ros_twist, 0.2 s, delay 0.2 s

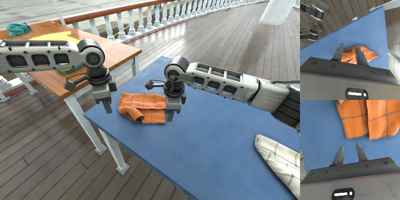R 451 -64 859, 0 0 -100, 100 -1 0, 36. L 446 173 907, 0 0 -100, 95 32 0, 36. Base. Head 2 45. Camera 121 3 1270, 71 3 -71, 4 -100 0

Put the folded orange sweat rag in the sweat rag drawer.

right_twist: {linear: {x: 0.011, y: 0.037, z: -0.032}, angular: {x: 0.00, y: 0.00, z: 0.00}}
right_gripper: {position: 0.036}
left_twist: {linear: {x: 0.000, y: 0.000, z: 0.000}, angular: {x: 0.00, y: 0.00, z: 0.00}}
left_gripper: {position: 0.036}
cmd_vel: {linear: {x: 0.000, y: 0.000}, angular: {z: 0.00}}
head: {pan: 0.00, tilt: 0.00}
